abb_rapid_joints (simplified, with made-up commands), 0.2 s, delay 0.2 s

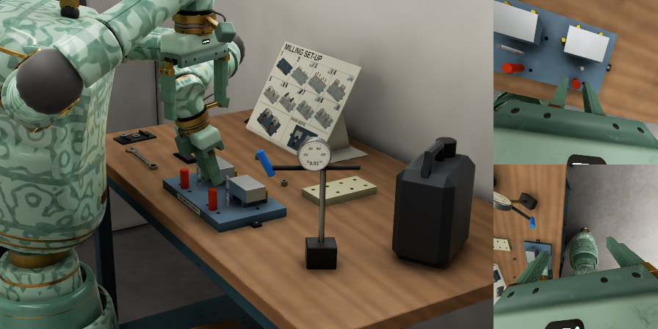R joints 148 67 -100 113 -119 147 -152, 397 -334 333, -1 0 -100, -61 -79 0, 110. L joints 100 -3 -93 106 122 -128 8, 397 -51 93, 25 17 -95, 55 -83 0, 28. Torso joints 225. Base. Camera 525 -1628 716, -3 93 -35, 100 3 -1
T_ROB_R: MoveAbsJ [148.4,67.1,-99.6,112.5,-119.5,147.2,-152.1], v10, fine, tool0;
T_ROB_R: g_MoveTo 110.0;
T_ROB_L: MoveAbsJ [100.4,-3.0,-92.5,106.2,121.7,-128.4,7.8], v10, fine, tool0;
T_ROB_L: g_MoveTo 28.0;
Set_torso [224.6];
Set_base [0.0,0.0,0.0];

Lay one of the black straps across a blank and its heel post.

T_ROB_L: MoveAbsJ [111.3,1.0,-94.5,109.2,133.1,-125.0,21.1], v300, fine, tool0;
Set_base [-0.1,0.1,0.0];
